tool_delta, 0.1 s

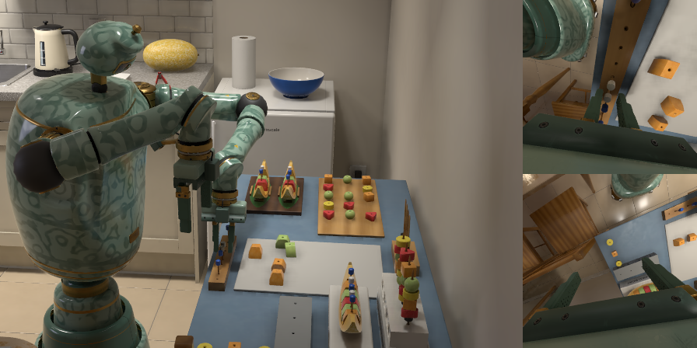R -123 591 1289, 0 100 0, 25 0 97, 110. L -92 861 1670, -2 99 -17, 100 1 -8, 26. Base. Camera 1721, 0 37 93, 100 -1 0

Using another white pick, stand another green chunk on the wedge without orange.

R500500500 L500500499500500500483 B500500500
